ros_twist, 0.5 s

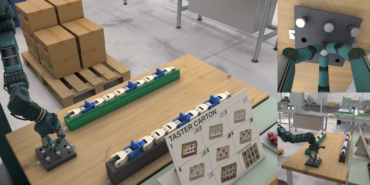R 27 -584 60, 0 -1 -100, -94 33 0, 10, tips 0 -13 152, 12 7 152, -12 7 152. Base. Camera -152 -1472 921, 46 66 -59, 80 -60 -4

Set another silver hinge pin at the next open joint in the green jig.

twist: {linear: {x: 0.073, y: 0.028, z: 0.086}, angular: {x: -0.22, y: 0.08, z: 0.04}}
gripper: {position: 0.000}
thumb: {thumb_x: 0.000, thumb_y: 0.000, thumb_z: 0.000}
index: {index_x: 0.000, index_y: 0.000, index_z: 0.000}
middle: {middle_x: 0.000, middle_y: 0.000, middle_z: 0.000}
cmd_vel: {linear: {x: 0.000, y: 0.000}, angular: {z: 0.000}}
